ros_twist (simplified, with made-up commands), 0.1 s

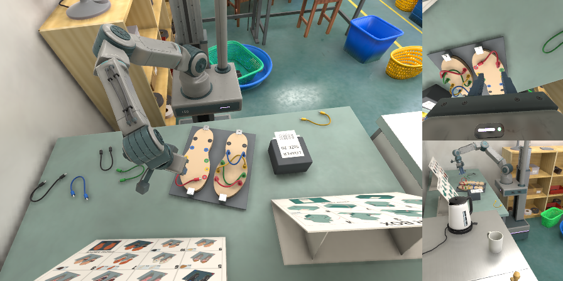R 576 -64 937, -22 12 -97, -42 -91 -2, 38. Camera 884 64 1516, -57 -2 -82, 8 99 -8

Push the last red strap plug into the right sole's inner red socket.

twist: {linear: {x: 0.007, y: 0.026, z: -0.042}, angular: {x: 0.29, y: 0.45, z: -0.80}}
gripper: {position: 0.038}
